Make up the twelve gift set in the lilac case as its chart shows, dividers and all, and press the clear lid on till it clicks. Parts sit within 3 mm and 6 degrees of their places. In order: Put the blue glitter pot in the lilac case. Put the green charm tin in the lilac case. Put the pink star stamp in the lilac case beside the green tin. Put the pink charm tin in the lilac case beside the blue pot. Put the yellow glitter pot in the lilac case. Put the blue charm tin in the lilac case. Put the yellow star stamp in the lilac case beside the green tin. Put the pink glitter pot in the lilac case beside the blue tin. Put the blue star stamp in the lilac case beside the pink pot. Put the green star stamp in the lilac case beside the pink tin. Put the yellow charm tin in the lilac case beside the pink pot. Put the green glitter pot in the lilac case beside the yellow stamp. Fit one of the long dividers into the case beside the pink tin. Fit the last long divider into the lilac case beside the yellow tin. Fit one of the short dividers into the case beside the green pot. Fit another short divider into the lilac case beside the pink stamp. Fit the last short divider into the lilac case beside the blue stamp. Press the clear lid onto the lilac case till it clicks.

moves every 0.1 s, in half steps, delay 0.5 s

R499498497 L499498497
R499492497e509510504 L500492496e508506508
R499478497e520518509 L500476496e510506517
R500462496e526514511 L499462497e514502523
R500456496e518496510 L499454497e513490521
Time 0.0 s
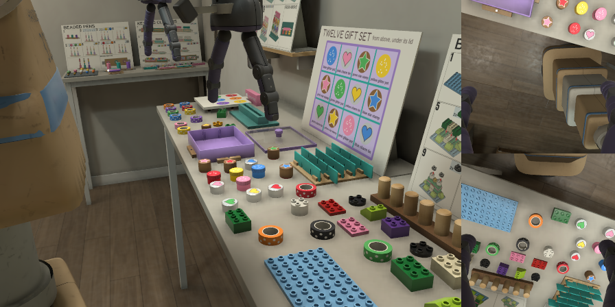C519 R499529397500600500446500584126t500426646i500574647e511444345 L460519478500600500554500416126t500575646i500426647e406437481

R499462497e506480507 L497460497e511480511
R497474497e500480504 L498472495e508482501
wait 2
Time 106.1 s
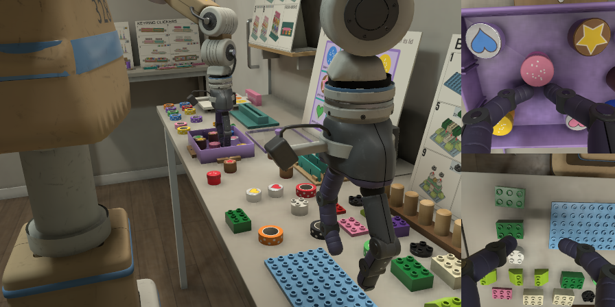C519 R525559343500600500474500596043t500470646i500529646e513463297 L489583514500600500473500596008t500513645i500489645e451480534

L496496498t500501501
L488496497
L479498493
L473498493
L471498492
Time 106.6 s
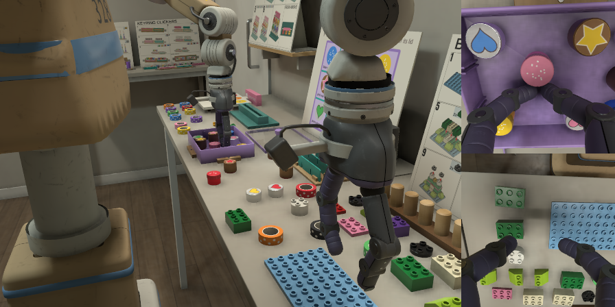C519 R525559343500600500474500596043t500470646i500529646e513463297 L489583514500600500473500596006t500512646i500490646e451480534

L473496493
L475498494
L483498495
hold
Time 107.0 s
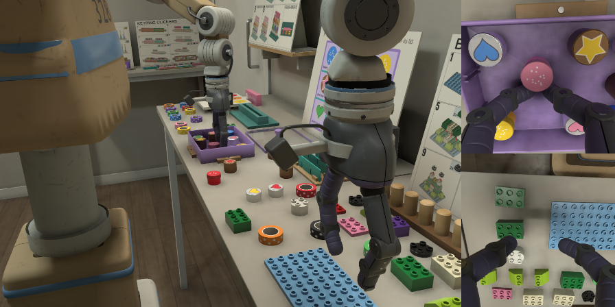C519 R525559343500600500473500596043t500470646i500529646e513463297 L486583513500600500473500596007t500512646i500489647e448480536

hold
hold
L502486501
L504472502
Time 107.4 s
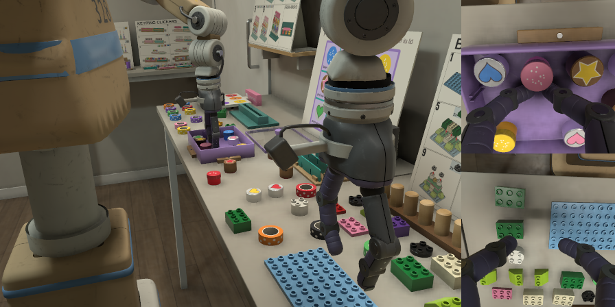C519 R525559343500600500474500596043t500470646i500529646e513463297 L482583512500600500473500596007t500512646i500489647e446480537

L502448501
L502434494e499462502
L514430482500502500500
L529442467499506502500
L546464448501510503500
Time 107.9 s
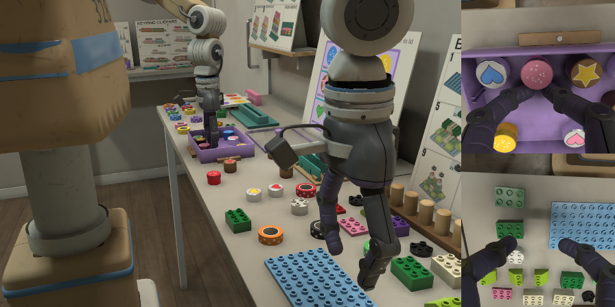C519 R525559343500600500473500596043t500470646i500529646e513463298 L482581512500600500473500596007t500512646i500489647e445480537

L564484432502512501500
L575496417500514500500
L583498407500514500500
L584496405500514500500e592498411
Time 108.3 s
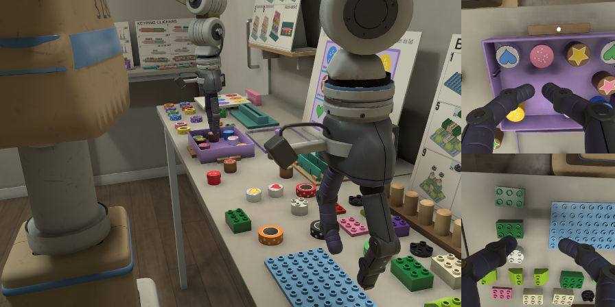C519 R525559343500600500474500596043t500470646i500529646e513463298 L484569510501600500475500597007t500512646i500489647e445473537

L585498403501516498500e585500402
L583496407499516497500e572502398
L579496412499516497500
L565496428499512497500
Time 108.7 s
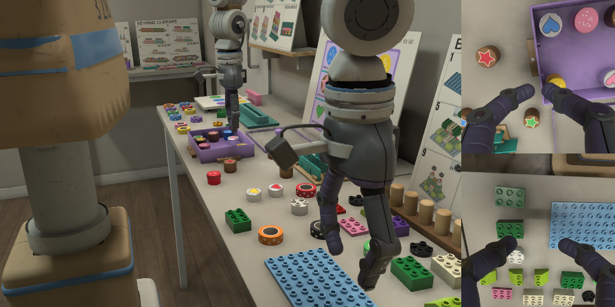C519 R525559343500600500474500596043t500470646i500529646e513463298 L498566496500600500483500599007t500512646i500489647e460471528

L544498452501508498500
L521498476
L505498493499502497500
hold
